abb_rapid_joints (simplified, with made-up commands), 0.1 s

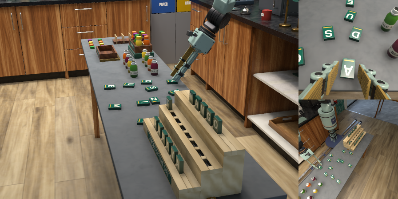R joints 69 62 94 -101 -32 45, 519 -800 43, 58 -6 -81, -11 -99 0, 50. Torso joints 226. Camera 1034 858 642, -20 -90 -39, -97 23 -2
MoveAbsJ [69.5,61.5,93.6,-101.0,-32.3,45.0], v10, fine, tool0;
g_MoveTo 49.8;
Set_torso [226.0];

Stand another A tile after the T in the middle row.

MoveAbsJ [69.4,62.2,93.4,-99.9,-32.1,43.9], v60, fine, tool0;
